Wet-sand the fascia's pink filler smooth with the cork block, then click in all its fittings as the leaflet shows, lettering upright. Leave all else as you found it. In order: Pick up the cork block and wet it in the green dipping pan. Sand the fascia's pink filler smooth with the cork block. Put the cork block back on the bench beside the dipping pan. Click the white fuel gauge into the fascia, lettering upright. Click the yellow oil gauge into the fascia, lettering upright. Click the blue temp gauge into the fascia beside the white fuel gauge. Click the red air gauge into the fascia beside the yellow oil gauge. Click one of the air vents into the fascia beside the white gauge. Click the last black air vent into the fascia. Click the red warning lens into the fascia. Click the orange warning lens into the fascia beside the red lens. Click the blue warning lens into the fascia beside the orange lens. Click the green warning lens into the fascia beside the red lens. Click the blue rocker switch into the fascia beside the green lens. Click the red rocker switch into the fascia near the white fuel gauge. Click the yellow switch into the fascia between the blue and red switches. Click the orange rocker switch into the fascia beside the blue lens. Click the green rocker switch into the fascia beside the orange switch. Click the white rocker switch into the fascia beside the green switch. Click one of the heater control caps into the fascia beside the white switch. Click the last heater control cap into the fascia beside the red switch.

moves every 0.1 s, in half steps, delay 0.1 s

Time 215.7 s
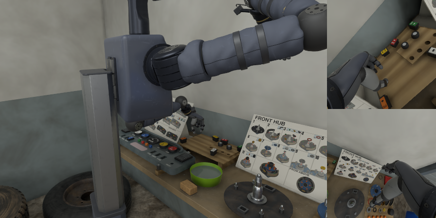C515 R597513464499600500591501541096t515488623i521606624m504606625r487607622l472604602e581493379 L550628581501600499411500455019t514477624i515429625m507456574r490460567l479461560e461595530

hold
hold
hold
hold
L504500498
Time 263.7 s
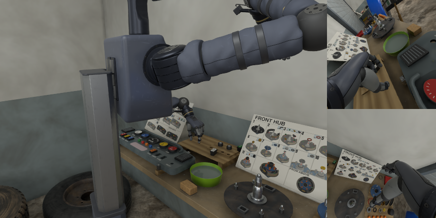C515 R597513465499600499591501541096t515488623i521606624m504606625r487607622l472604602e582493379 L545628550505600492433510573032t515486624i515421625m506456575r490460566l479461560e451574566

L589500505494434501500e535534463
L591500504494434501500
L591500504494434502500
L589500505492434503500
L591500502492434503500
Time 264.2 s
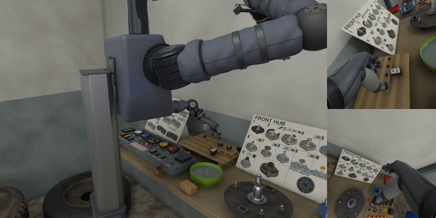C515 R597513465499600499591501541096t515488623i521606624m504606625r487607622l472604602e582493379 L570628551509599488403511520032t515486624i515421625m506456575r490460566l479461560e464583556

L591500502492434505500
L591498504492434505500
L589500505493434507500
L589502505493434507500e594496446
L583504505495438506500e590480470
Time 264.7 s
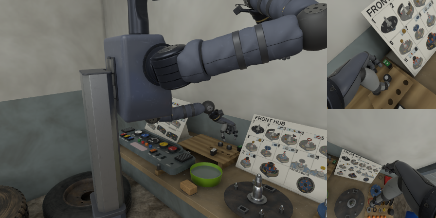C515 R597513465499600500591501541096t515488623i521606624m504606625r487607622l472604602e582493379 L595629551511598484409504459032t515486624i515421625m506456575r490460566l479461560e487587539

L573506506495446506500e581470485
L545514504498468502500e552476494
L514522503500488500500e518490502
L498516500e502498504
L498504500
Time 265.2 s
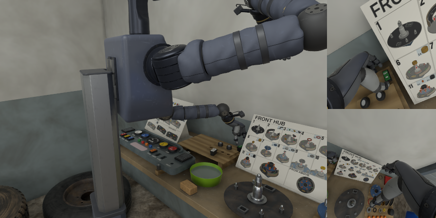C515 R597513465499600499591501541096t515488623i521606624m504606625r487607622l472604602e582493379 L605633552513598483423499437032t515486624i515421625m506456575r490460566l479461560e499582537

L500500500502500500500
L500500500
hold
L500502500
L502512500500502500500
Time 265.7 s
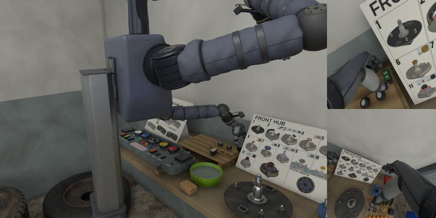C515 R597513465499600500591501541096t515488623i521606624m504606625r487607622l472604602e582493379 L605633552513598484423500436032t515486624i515421625m506456575r490460566l479461560e499582537

L504522500500504500500
L504528500500504500500
L502530500
L500522500
L500514500
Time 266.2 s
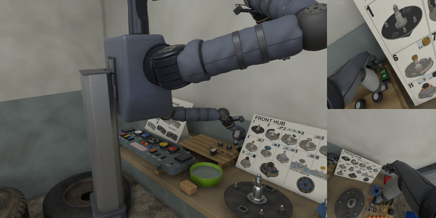C515 R597513465499600500591501541096t515488623i521606624m504606625r487607622l472604602e582493379 L606639552512598484421500438032t515486624i515421625m506456575r490460566l479461560e501582536

hold
hold
hold
Lt500496500i500505500
hold
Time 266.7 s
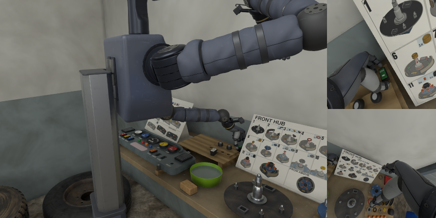C515 R597513465499600500591501541096t515488623i521606624m504606625r487607622l472604602e582493379 L606640552513598484421500438031t515485624i515422625m506456575r490460566l479461560e501582536

Lt500496500i500505500
Lt500496500i500504500
Li500504500
Lt500501500i500501500
Lt501493499i501508499m500500499r500500499l500500499
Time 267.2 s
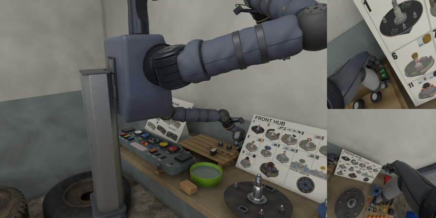C515 R597513465499600500591501541096t515488623i521606624m504606625r487607622l472604602e582493379 L606640552513598484421500438025t515482624i515427625m506456574r490460566l479461560e501582536

Lt502484497i502516497m500500497r500500497l501500497
Lt502478495i502520495
Lm500500497r500500497l501499497
Lt502478495i503521494m500500497r500500497l501499497
Li503521494m500500497
